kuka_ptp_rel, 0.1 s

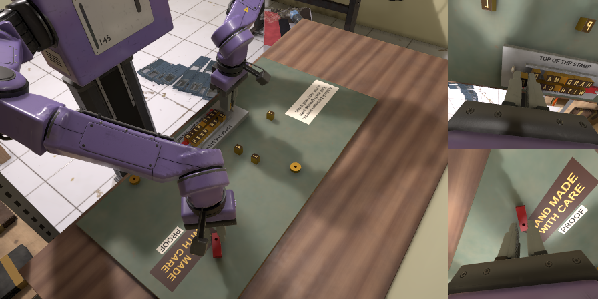R joints 104 29 54 69 -44 -81 -80, 616 -228 55, 0 0 -100, -72 -70 0, 18. L joints 108 31 63 111 -48 -84 -82, 401 75 75, -15 -1 -99, 3 -100 0, 13. Torso joints 713. Camera 871 -423 687, -46 46 -76, 76 64 -8

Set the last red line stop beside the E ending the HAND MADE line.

L: PTP_REL {A1 -0.48, A2 -0.20, A3 -0.27, A4 -0.21, A5 -0.65, A6 0.51, A7 -0.15}
L: GRIP(5.9)
